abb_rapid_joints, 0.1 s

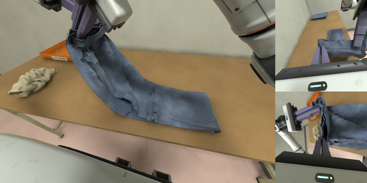R joints 101 -5 -59 87 83 -72 109, 386 256 1103, 19 76 -62, -15 -60 -78, 5. L joints 110 62 -81 70 139 -88 -59, 523 280 1103, 23 -80 -55, -97 -22 -10, 7. Torso joints 217. Base. Head 15 48. Camera 146 21 1184, 65 17 -74, 26 -97 0
T_ROB_R: MoveAbsJ [100.7,-5.0,-58.6,86.6,82.5,-71.9,109.4], vmax, fine, tool0;
T_ROB_R: g_MoveTo 4.9;
T_ROB_L: MoveAbsJ [110.3,62.4,-80.6,70.4,139.1,-87.5,-59.0], vmax, fine, tool0;
T_ROB_L: g_MoveTo 6.5;
Set_torso [216.5];
Set_base [0.0,0.0,0.0];
Set_head [15.0,47.9];

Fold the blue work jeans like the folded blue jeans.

T_ROB_R: MoveAbsJ [98.6,-8.2,-60.6,84.8,80.1,-68.5,108.3], vmax, fine, tool0;
T_ROB_R: g_MoveTo 0.1;
T_ROB_L: MoveAbsJ [108.1,64.7,-80.0,68.8,139.0,-89.5,-63.0], vmax, fine, tool0;
T_ROB_L: g_MoveTo 6.0;
Set_base [0.0,0.1,0.0];
Set_head [14.9,47.9];
